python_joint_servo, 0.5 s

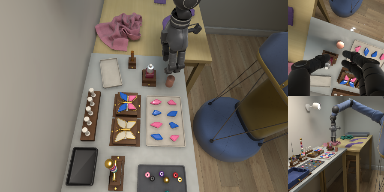R joints 122 28 -112 115 -73 23 81, 673 -78 135, 0 1 -100, -7 100 1, 33, tips 0 -28 176, 15 28 177, -15 27 178. Torso joints 543. Camera 873 327 637, -14 -47 -87, -98 18 6
arm.servo_j([2.129, 0.497, -1.946, 2.008, -1.272, 0.393, 1.414])
arm.gripper.move(0.033)
arm.move_thumb(0.000, -0.028, 0.176)
arm.move_index(0.015, 0.028, 0.177)
arm.move_middle(-0.015, 0.027, 0.178)
torso.move(0.543)

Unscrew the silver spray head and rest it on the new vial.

arm.servo_j([2.125, 0.500, -1.976, 1.932, -1.283, 0.393, 2.324])
arm.gripper.move(0.035)
arm.move_thumb(0.000, -0.029, 0.177)
arm.move_index(0.015, 0.028, 0.179)
arm.move_middle(-0.015, 0.028, 0.178)
torso.move(0.544)
